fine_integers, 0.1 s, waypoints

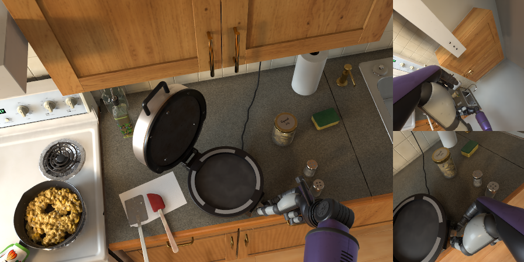R 798 -792 49, 13 79 -60, 52 -57 -64, 8, tips 27 58 217, 27 106 220, 12 79 110, -17 75 98, -39 73 89. L 582 14 671, -24 -96 -17, -97 23 4, 168, tips 26 18 216, 37 -182 218, 7 -183 219, -22 -184 213, -49 -181 180. Camera 359 -567 1533, 48 -2 -88, -16 -98 -7
79817,-79237,4870,-21877,-5403,-4404,824,2684,5798,21706,2716,10554,21956,1176,7931,10992,-1719,7479,9838,-3861,7308,8879,58224,1413,67085,11581,-14245,9310,16800,2623,1848,21620,3687,-18235,21831,698,-18293,21925,-2192,-18399,21274,-4913,-18075,18002

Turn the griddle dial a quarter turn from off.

79598,-79431,4841,-21881,-5412,-4420,1107,2684,5498,21706,2727,10667,21931,1159,7863,11022,-1742,7518,9825,-3745,7230,8916,58180,1406,67153,11580,-14251,9320,16800,2623,1848,21620,3687,-18234,21832,698,-18292,21926,-2192,-18399,21274,-4912,-18074,18003
